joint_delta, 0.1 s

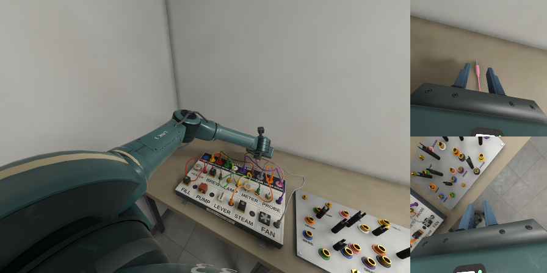R joints 115 61 -112 139 -97 83 -79, 350 -229 187, 24 -10 -97, -40 -92 -1, 22. L joints 83 25 -108 69 -138 53 83, 690 192 70, 69 16 -71, 22 -98 -1, 37. Torso joints 444. Base. Head 40 34. Camera 97 57 540, 63 53 -56, 64 -76 0

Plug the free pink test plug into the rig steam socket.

L491501501497491495512500 B500500500
